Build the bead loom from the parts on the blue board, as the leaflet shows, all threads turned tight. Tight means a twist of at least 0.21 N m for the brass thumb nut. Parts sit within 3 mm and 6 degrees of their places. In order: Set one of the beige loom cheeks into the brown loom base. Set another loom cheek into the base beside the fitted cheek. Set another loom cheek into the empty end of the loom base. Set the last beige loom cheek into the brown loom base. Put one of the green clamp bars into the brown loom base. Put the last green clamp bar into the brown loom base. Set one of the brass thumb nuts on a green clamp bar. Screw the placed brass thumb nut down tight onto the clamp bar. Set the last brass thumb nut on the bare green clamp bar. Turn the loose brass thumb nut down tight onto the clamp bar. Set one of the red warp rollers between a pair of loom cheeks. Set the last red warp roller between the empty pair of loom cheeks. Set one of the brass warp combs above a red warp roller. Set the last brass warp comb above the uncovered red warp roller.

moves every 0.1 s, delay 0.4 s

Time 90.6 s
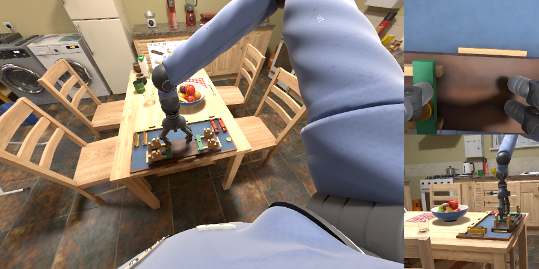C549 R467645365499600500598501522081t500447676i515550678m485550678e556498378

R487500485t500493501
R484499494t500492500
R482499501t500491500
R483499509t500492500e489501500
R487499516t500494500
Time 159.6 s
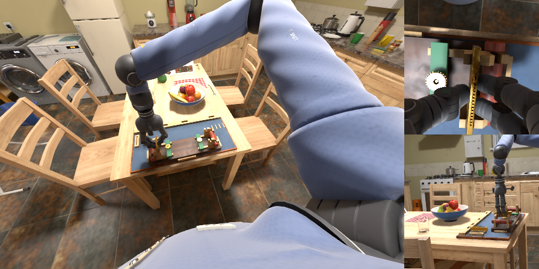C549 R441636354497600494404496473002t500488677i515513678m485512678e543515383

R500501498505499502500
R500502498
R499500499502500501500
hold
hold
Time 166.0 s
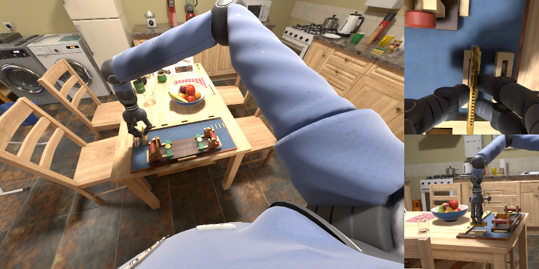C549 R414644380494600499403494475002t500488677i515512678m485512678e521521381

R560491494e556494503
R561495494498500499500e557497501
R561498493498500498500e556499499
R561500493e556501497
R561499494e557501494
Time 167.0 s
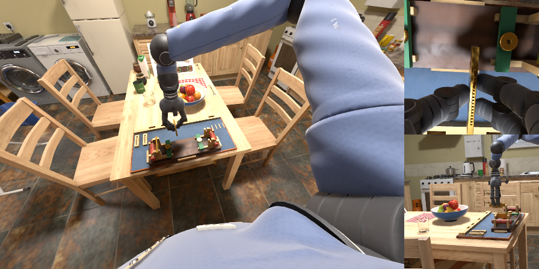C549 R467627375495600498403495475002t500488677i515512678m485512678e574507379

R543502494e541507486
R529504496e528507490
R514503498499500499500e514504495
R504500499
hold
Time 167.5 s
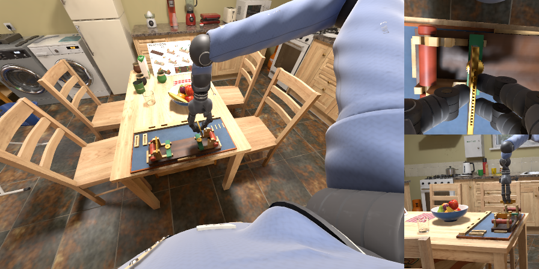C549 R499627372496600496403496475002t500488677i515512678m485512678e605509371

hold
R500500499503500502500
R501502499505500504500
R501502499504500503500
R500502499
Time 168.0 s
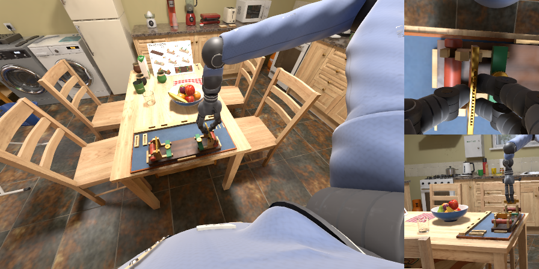C549 R507629371497600495403496475002t500488677i515512678m485512678e612510368

R498504499
R499505499
R500506499
R500507499
R499511499
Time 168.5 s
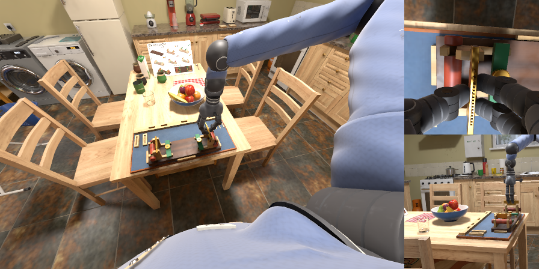C549 R507630372493600500403494475002t500488677i515512678m485512678e615512367

R499512499
R500508499
hold
hold
hold
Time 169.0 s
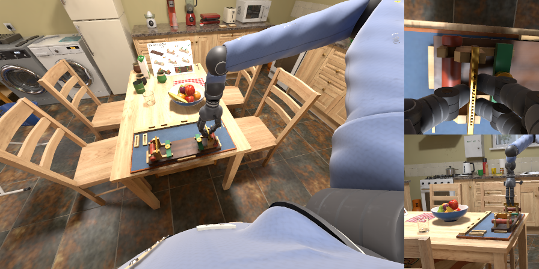C549 R507635372493600500403494475002t500488677i515512678m485512678e615515369

R499500498t500506498i500495498m500495498
Rt500499500i500499500m500499500
Rt500499500i500502500m500502500
Rt500498500i500503500m500503500
R500499499t500497500i500504500m500504500
Rt500493500i500506500m500506500
Ri500504500m500504500
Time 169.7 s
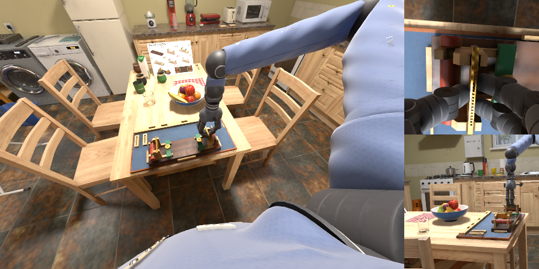C549 R507638372493600500403494475003t500487677i515513678m485513678e614517369

Rm500502500
hold
R499499499
R499492499
R499480499e507489494
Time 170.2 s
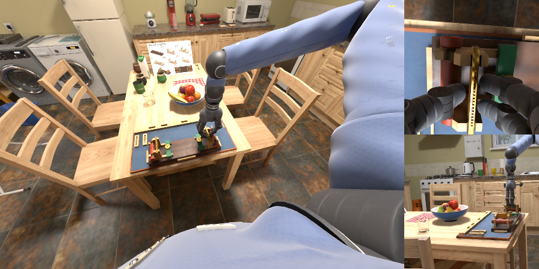C549 R508638372493600500403494475016t500480677i515519678m485519678e614517369

R500468496t500493500i500508500m500508500e509481490
R501460490t500489500i500511500m500511500e510478488
R503459482500500500500m500510500e512480486
R505463474e514483486
R506469474e512485487
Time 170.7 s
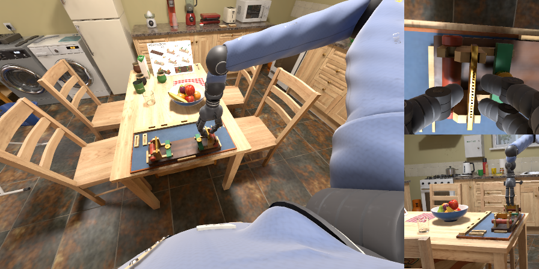C549 R508632372493600500403493475018t500479677i515519678m485519678e615514368

R504473481e509481487
R501482489e505483489
R500491494e503491494
hold
hold
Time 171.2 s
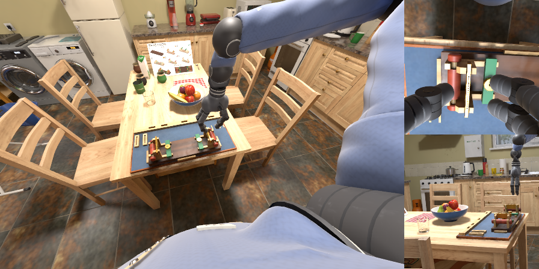C549 R510613362493600501403493475040t500468677i515530678m485530678e620503361

hold
hold
hold
hold
hold
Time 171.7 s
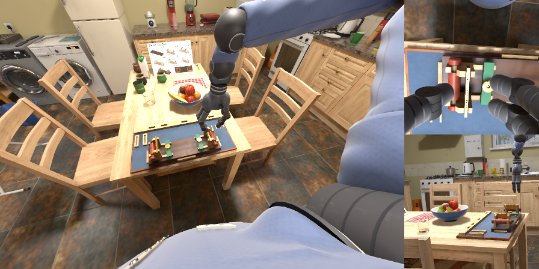C549 R510610360493600500403493475040t500468677i515530678m485530678e621498358

R499499499
hold
hold
hold
hold
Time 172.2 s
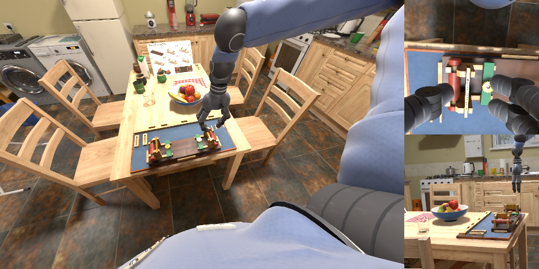C549 R510610360493600500403493475040t500468677i515530678m485530678e621498358

hold
hold
hold
hold
hold
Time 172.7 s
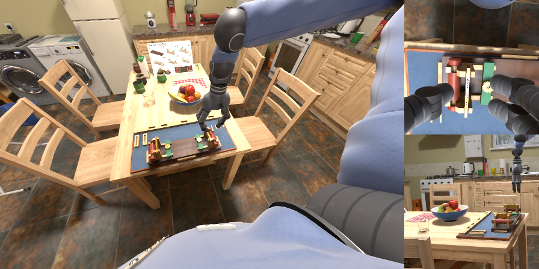C549 R510610360493600500403493475040t500468677i515530678m485530678e621498358

done
